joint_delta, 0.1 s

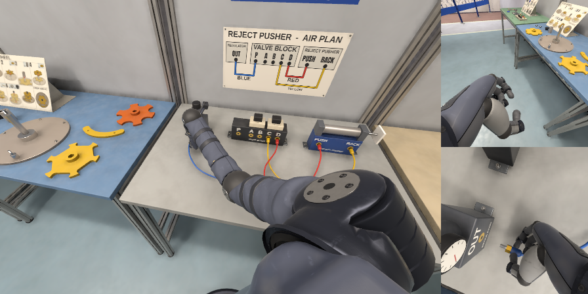R joints 39 10 7 64 -2 -84 148, 688 -382 37, 78 9 -62, -54 -40 -74, 3, tips 18 34 106, 18 58 108, 6 45 63, -10 43 55, -22 42 51. L joints -23 58 38 130 62 -71 67, 438 384 238, 28 -52 -81, -82 -57 8, 14, tips 17 -26 107, 17 -68 108, 7 -43 74, -10 -40 66, -21 -39 60. Torso joints 781. Base. Head -42 45. Camera 110 -54 635, 52 -47 -71, -67 -74 0

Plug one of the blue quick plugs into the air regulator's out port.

R523506511465513495493497t501508496i501492497m500500500r500500501l500500500 L500500499500500500500501t500500500m500500500r500500500l500500500 B500500500 E501500
